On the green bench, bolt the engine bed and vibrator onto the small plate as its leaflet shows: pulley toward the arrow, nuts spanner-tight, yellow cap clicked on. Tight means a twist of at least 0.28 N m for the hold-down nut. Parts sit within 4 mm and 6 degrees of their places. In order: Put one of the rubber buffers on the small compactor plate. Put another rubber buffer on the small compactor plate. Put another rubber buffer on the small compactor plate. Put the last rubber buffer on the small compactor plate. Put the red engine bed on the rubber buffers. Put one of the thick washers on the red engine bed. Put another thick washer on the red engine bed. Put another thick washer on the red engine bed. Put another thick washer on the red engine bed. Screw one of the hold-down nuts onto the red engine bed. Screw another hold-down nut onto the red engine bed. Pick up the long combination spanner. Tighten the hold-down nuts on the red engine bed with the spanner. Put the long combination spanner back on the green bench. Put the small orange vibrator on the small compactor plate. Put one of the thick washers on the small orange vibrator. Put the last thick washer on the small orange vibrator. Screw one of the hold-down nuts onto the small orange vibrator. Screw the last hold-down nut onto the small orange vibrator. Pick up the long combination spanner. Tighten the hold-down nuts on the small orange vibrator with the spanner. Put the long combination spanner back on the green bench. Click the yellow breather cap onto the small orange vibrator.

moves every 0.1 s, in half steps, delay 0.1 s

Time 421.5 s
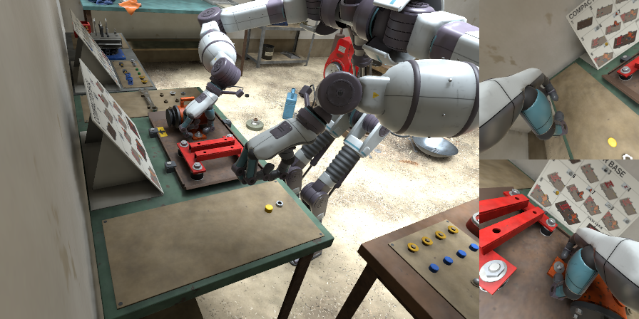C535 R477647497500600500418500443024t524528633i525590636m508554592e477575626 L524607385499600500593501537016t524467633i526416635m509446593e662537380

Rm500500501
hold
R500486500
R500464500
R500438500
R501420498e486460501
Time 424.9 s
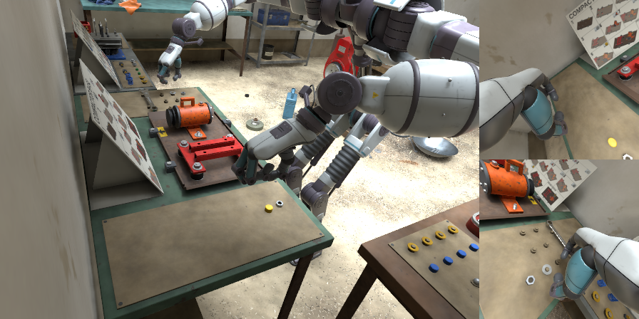C535 R434637591500600500446500416023t524528633i525589635m508554593e518540691 L524607385499600500593501537016t524467633i526416635m509446593e662537380

hold
hold
R509516492
R517532487
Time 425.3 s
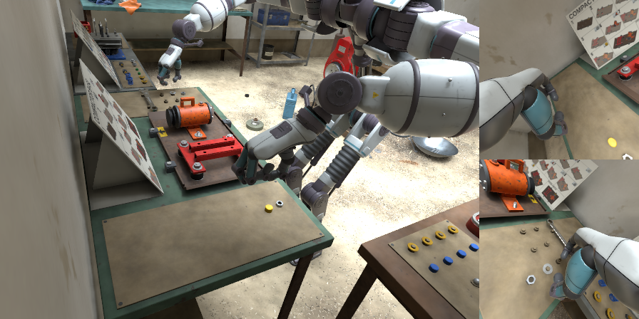C535 R434638591500600500446500416023t524528633i525589635m508554593e518540691 L524607385499600500593501537016t524467633i526416635m509446593e662537380

R516542488500498500500
R509542492e485508489
R505534496e487504490
R501518498
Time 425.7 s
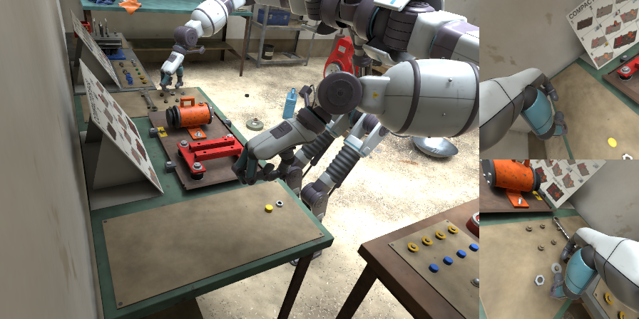C535 R437647589500600501447500415023t524528633i525589635m508554593e516542689 L524607385499600500593501537016t524467633i526416635m509446593e662537380

R502510501
hold
hold
Rt500502500i500498500
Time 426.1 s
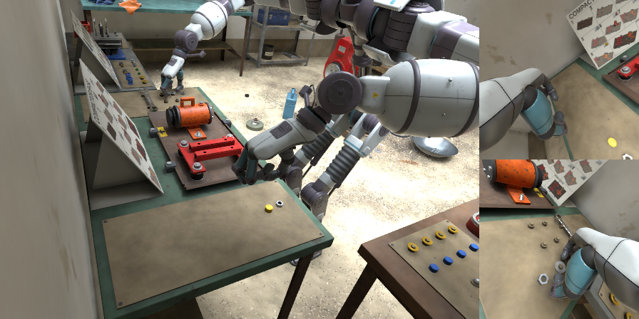C535 R437649588500600500447500416023t524528633i525589635m508554593e515543688 L524607385499600500593501537016t524467633i526416635m509446593e662537380

Rt500505500i501495500
Ri501495500
Ri501495500
Rt500502500i500495500
Ri500495500
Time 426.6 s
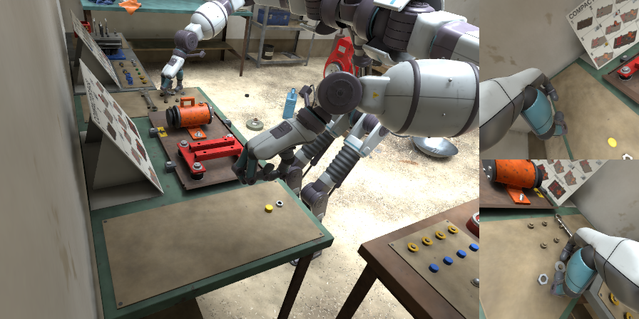C535 R437649588500600500447500416016t524532633i526583635m508554593e515543688 L524607385499600500593501537016t524467633i526416635m509446593e662537380

Rt500502500i500495500
Rt500503500i501495500
Rt500499500i500499500
Rt500501499i500498499m500500498
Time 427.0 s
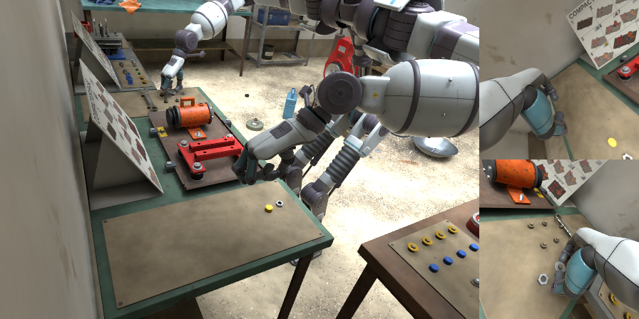C535 R437649588500600500447500416012t524534633i526579636m508554593e515543688 L524607385499600500593501537016t524467633i526416635m509446593e662537380

Rm500500496
Rt500503499i500497499
Rt500502500m500500496
R500500500m500500496
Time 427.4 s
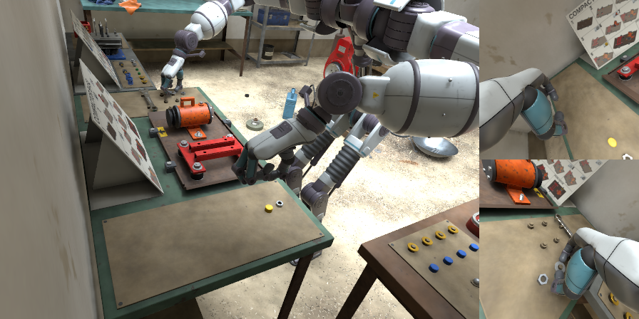C535 R437649588500600500446500416011t524534633i526578635m508554590e515543688 L524607385499600500593501537016t524467633i526416635m509446593e662537380

R500494500
R500490500
R500486500
R500482500
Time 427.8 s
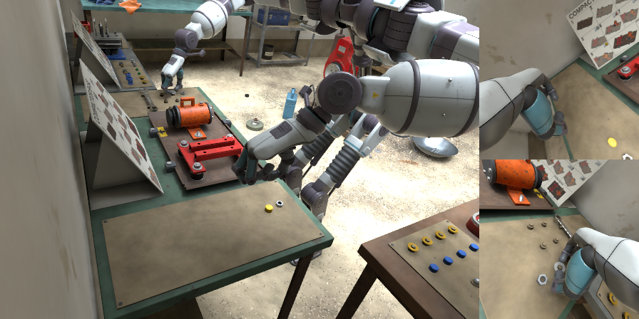C535 R437648588500600500446500416011t524535634i526577636m508554586e515542689 L524607385499600500593501537016t524467633i526416635m509446593e662537380

R500478500
R500478500
R500476500
R502474497
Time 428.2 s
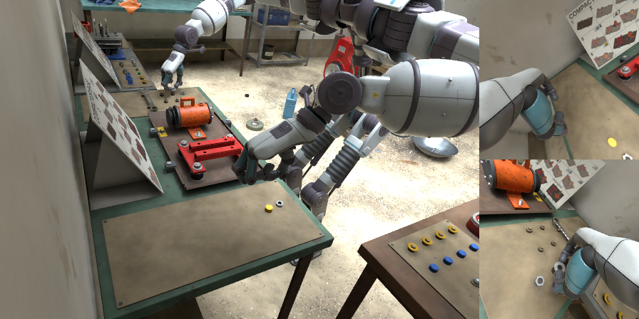C535 R437644588500600500447500415011t524535634i526577636m508554586e517541690 L524607385499600500593501537016t524467633i526416635m509446593e662537380

R505478482498504499500
R513486464498508499500
R523492439500512500500
R528496422500516500500
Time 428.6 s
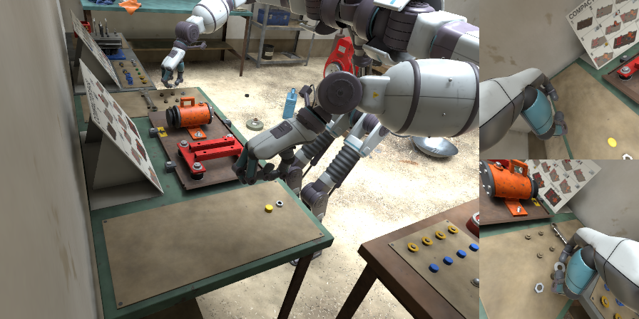C535 R438639585500600500444500417011t524535634i526577636m508554586e517541690 L525607385499600500593501537016t524467633i526416635m509446593e662537380

R534500407500518500500
R538502400500520500500e454526460
R539500398500522500500e449528453
R538498400500522500500e447534447
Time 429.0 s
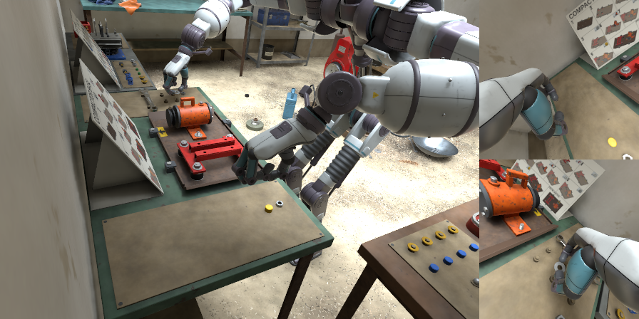C535 R445639566501600500433500425011t524535634i526577636m508554586e509546684 L525607385499600500593501537016t524467633i526416635m509446593e662537380

R539502403500520500500e447540443
R536502408500520500500e449544437
R530504423502516501500e454536439
R524506438501512503500
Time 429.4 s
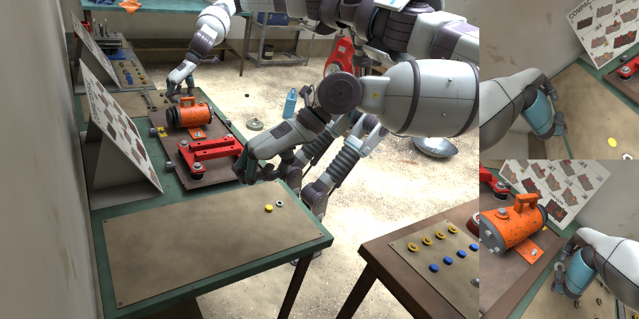C535 R453639545501600500422500437011t524535634i526577636m508554586e497554671 L524607385499600500593501537016t524467633i526416635m509446593e662537380

R516510459499508502500
R510514478500504500500
R504510493500502500500
hold
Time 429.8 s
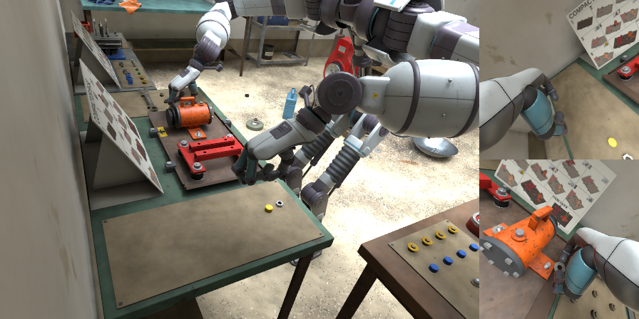C535 R457641535500600500418500442011t524535634i526577636m508554586e492559663 L524607385499600500593501537016t524467633i526416635m509446593e662537380

R500500500
hold
hold
R502498497
R506498494
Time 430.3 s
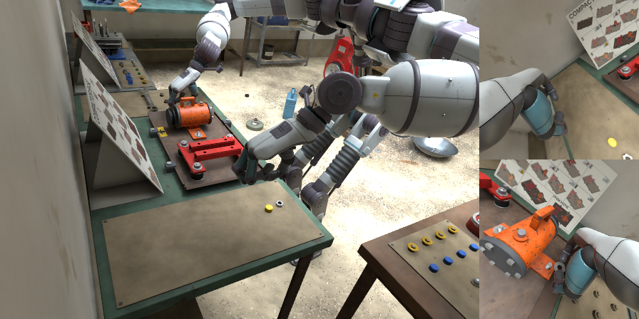C535 R457641535500600500418500443011t524535634i526577636m508554586e492559663 L524607385499600500593501537016t524467633i526416635m509446593e662537380

R508498491
R508498491
R506498490
R506502490
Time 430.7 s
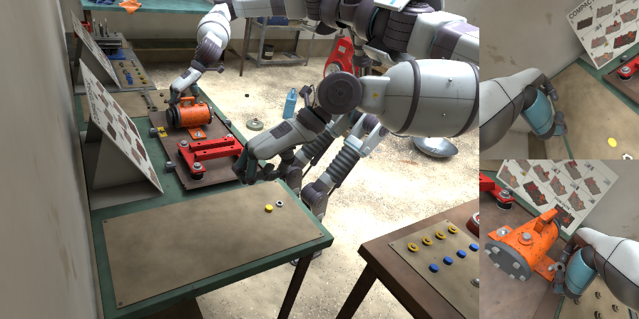C535 R458641533500600500418500443011t524535634i526577636m508554586e491560662 L524607385499600500593501537016t524467633i526416635m509446593e662537380

R508502491
R508502491
R507502492
R504504493
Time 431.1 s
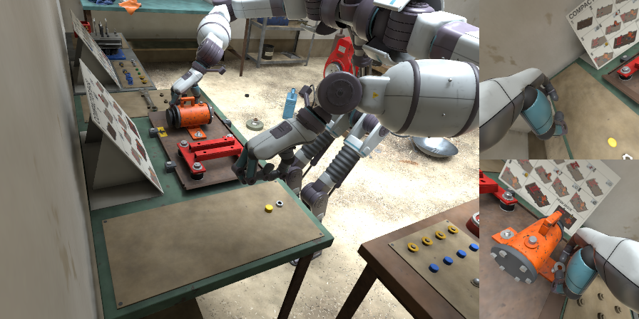C535 R460641531500600500418500443011t524535634i526577636m508554586e490561660 L524607385499600500593501537016t524467633i526416635m509446593e662537380

R502504497
R501504498
R500506500
R500506500
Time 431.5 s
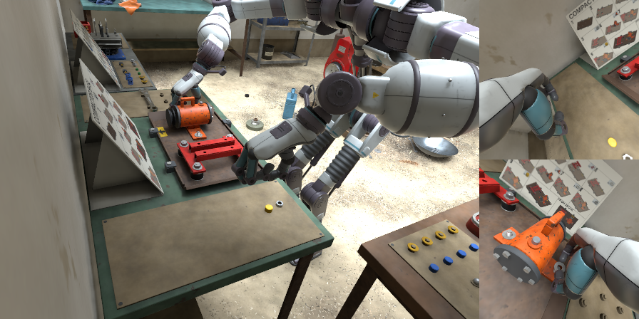C535 R460642530500600500418500443011t524535634i526577636m508554586e490562659 L524607385499600500593501537016t524467633i526416635m509446593e662537380

R500508500
R500510500
R500510500
R500510500
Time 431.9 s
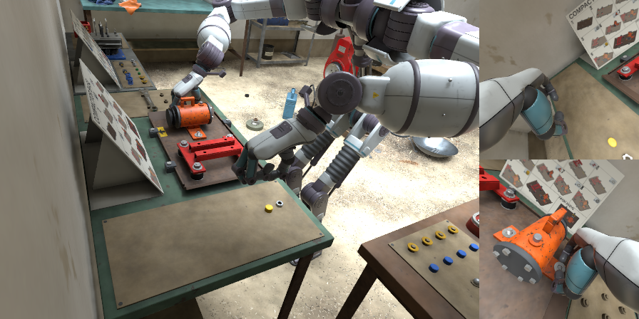C535 R460644530500600500418500443011t524535634i526577636m508554586e490563659 L524607385499600500593501537016t524467633i526416635m509446593e662537380

R500510500
R502510501
R500510500
R500510500
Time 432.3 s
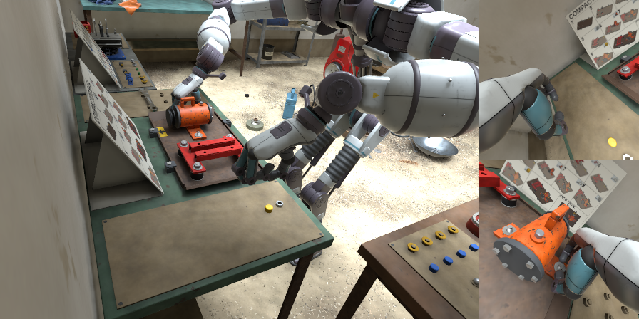C535 R460646530500600500418500443011t524535634i526578636m508554586e490564659 L524607385499600500593501537016t524467633i526416635m509446593e662537380

R500506500
R500500500
hold
hold
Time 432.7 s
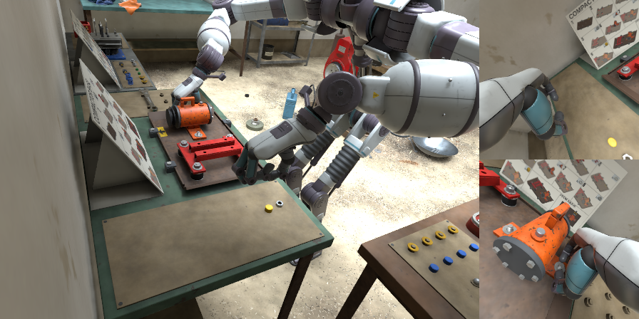C535 R460647530500600500418500443011t524535634i526578636m508554586e490564659 L525607385499600500593501537016t524467633i526416635m509446593e662537380

hold
hold
hold
Ri500499500
Rt500501500
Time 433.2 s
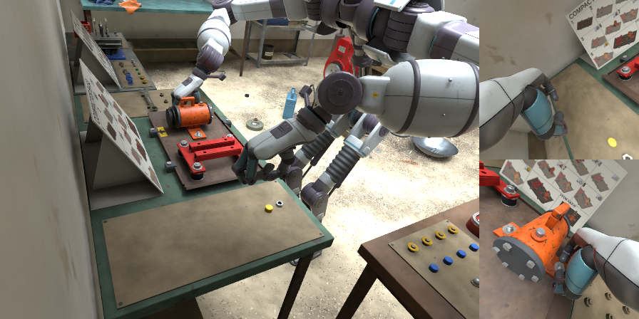C535 R460647530500600500418500443011t524535634i526578636m508554586e490564659 L524607385499600500593501537016t524467633i526416635m509446593e662537380

Rt500499500i500501500
hold
Rt500498500i500501500
Ri500502500
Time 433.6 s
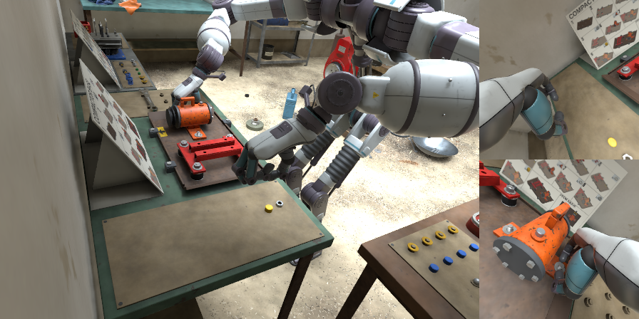C535 R460647530500600500418500443012t524534634i526578635m508554586e490564659 L524607385499600500593501537016t524467633i526416635m509446593e662537380

Rt500497500i499504500
Rt500494500i499510500m500500502
Rt500494500i498512499m500500504
Rt500497499i499510499m500500505
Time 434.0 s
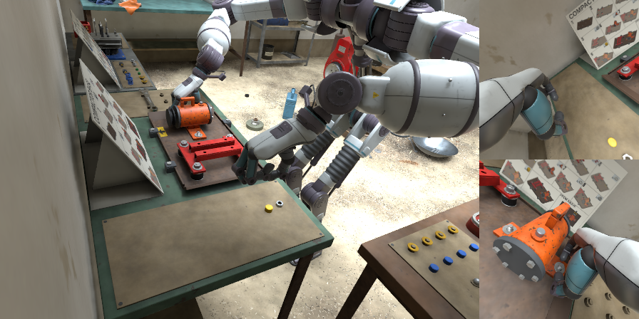C535 R460647530500600500418500443018t524530634i526582635m508554586e490564659 L524607385499600500593501537016t524467633i526416635m509446593e662537380

Rt500500499m500500504
Rt500501500i500499501m500500503
Ri500497501
hold
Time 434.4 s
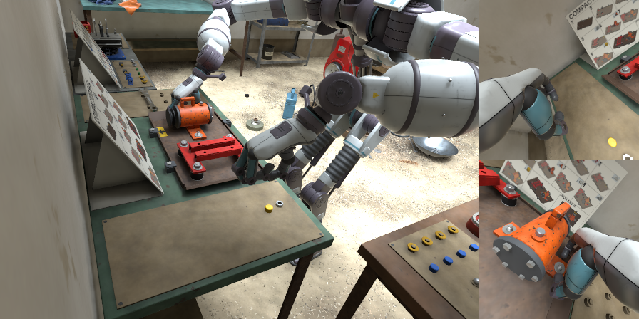C535 R460647530500600500418500443025t524528633i525591635m508554592e490564659 L524607385499600500593501537016t524467633i526416635m509446593e662537380

Ri500498500m500500501
R500498500
R500482500 L505494507500502500500
R498464503 L510490515500506500500
R490448517 L519504522500514500500
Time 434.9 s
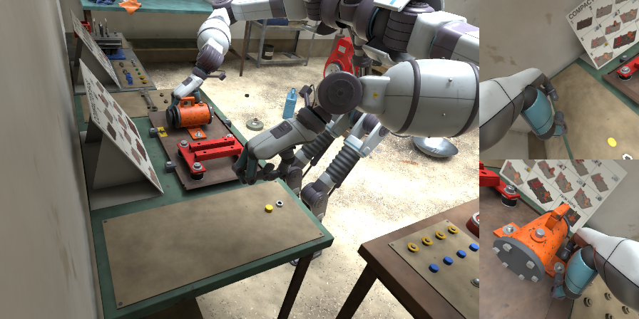C535 R460645530500600500418500443023t524528634i525588635m508554593e490564659 L525607386499600500593501536016t524467633i526416635m509446593e662537380

R478440536500502500500 L524524530500524500500
R464440556 L527538534500532500500
R457446568501502498500 L526544535500536500500
R452452574501502498500e535452552 L527548534502536501500
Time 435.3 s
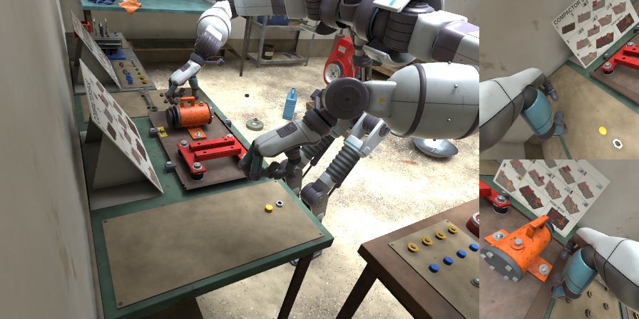C535 R456633537500600500418500443023t524528634i525588635m508554593e494557666 L529610392499600499598501520016t524467633i526416635m509446593e667537382

R449454574500502500500e538452551 L527546534502536501500
R451458575500502500500 L527546534503536499500
R452458576500504500500 L526548535501536498500
R451456575 L526548535501536498500
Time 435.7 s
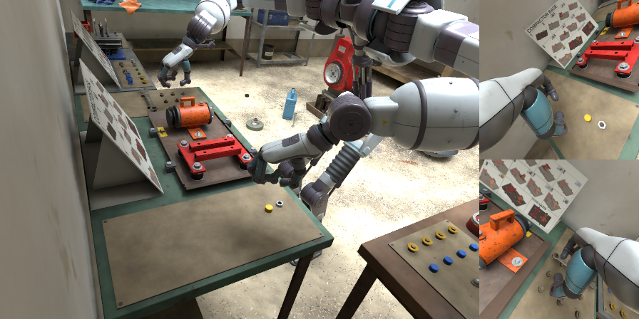C535 R445623553500600500417500444023t524528634i525588635m508554593e502547677 L535620399499600500600501493016t524467633i526416635m509446593e670537383

R451456575500502500500 L524546534502536501500
R452458574500502500500 L525546533502534501500
R454462570 L524546530501532498500
R462466559500502500500 L519540524501528498500
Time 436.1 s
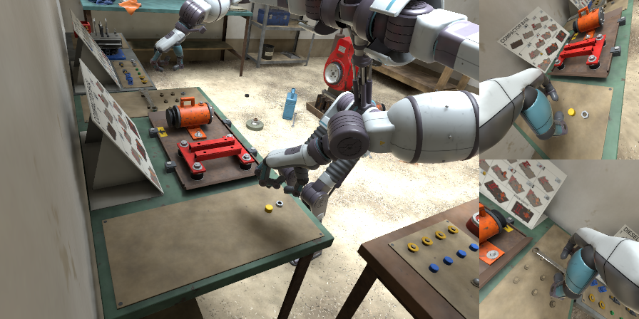C535 R435614570500600500416500446023t524528634i525588635m508554593e511541685 L541630407499600500594501467016t524467633i526416635m509446593e670539383

R469472547 L511534518500524500500
R476480535502502501500 L508528511500516500500
R485486523 L504524505
R493494512 L502514501503502499500
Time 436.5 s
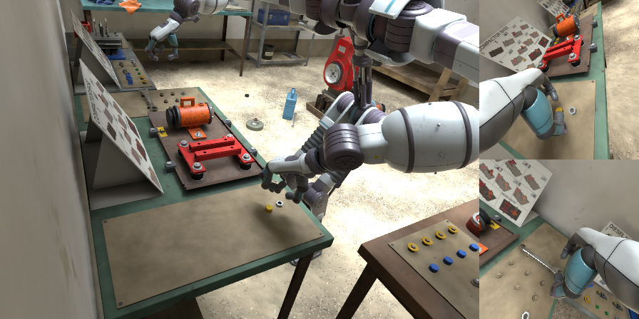C535 R428608580500600500415500447023t524528634i525588635m508554593e515538689 L544638411499600500587501451016t524467633i526416635m509446593e668540382

hold
R500500500
hold
L502502501
L504514509498500499500
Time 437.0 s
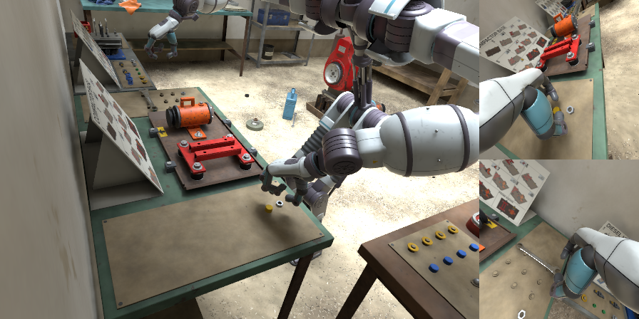C535 R427607582500600500415500447023t524528634i525588635m508554593e516538690 L544640411499600501587501450016t524467633i526416635m509446593e667541382

L509528517
L509540517
L507542513
L503534506
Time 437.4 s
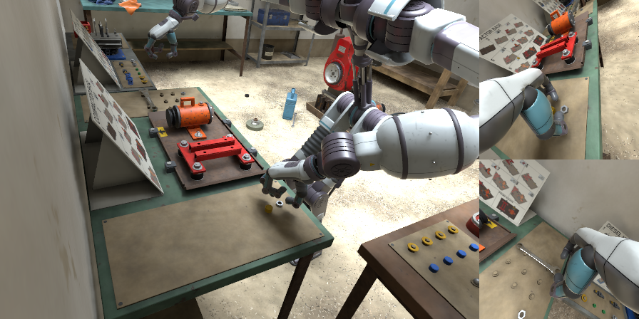C535 R427607582500600500415500447023t524528634i525588635m508554593e516538690 L546645413500600500587500450016t524467633i526416635m509446593e666542382

L502520501
L500508500
hold
hold
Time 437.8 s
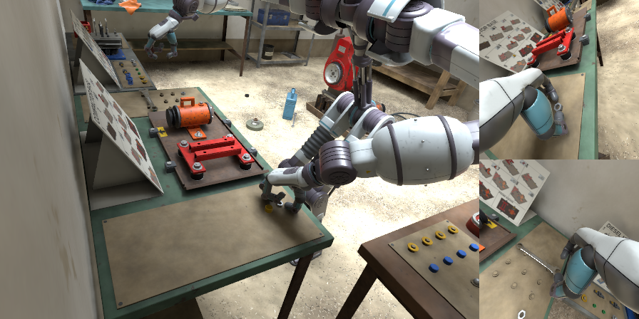C535 R427607582500600500415500447023t524528634i525588635m508554593e516538690 L546650414500600500587500450016t524467633i526416635m509446593e664544381

hold
L500502500
hold
L500502500
Lt500499500i500501500
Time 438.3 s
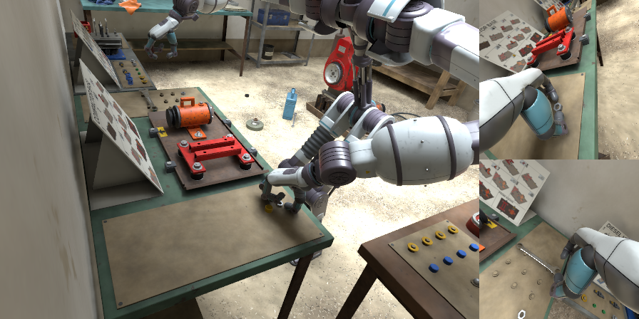C535 R427607582500600500415500447023t524528634i525588635m508554593e516538690 L546651414500600500587500450016t524467633i526416635m509446593e664544381

Lt500495500i500505500
hold
Li500505500
Li501505500
Lt500499500i501505500
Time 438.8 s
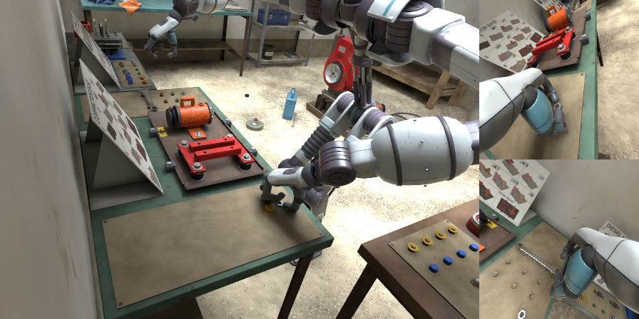C535 R427607582500600500415500447023t524528634i525588635m508554593e516538690 L546651414500600500587500450009t524463633i526421635m509446593e664544381

Lt500499500i501505500
Lt500498500i500505500
L500502500t500501500i500501500
Lt500498499i500502499m500500497
